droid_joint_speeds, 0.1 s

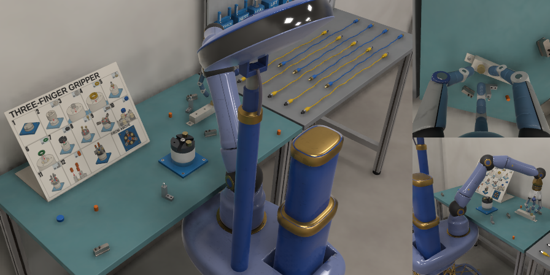R joints 17 29 -30 81 15 74 -131, 462 -301 72, 0 0 -100, 11 99 0, 32, tips 0 -24 146, 21 12 147, -21 12 146. Torso joints 389. Base. Camera -679 967 1170, 54 -58 -61, -73 -68 1

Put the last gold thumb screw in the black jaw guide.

[0.00, 0.00, 0.00, 0.00, 0.00, 0.00, 0.00, 0.78, 0.000, 0.000, 0.000, 0.000, 0.000, 0.000, 0.000, 0.000, 0.000, 0.000, 0.000, 0.000, 0.00]
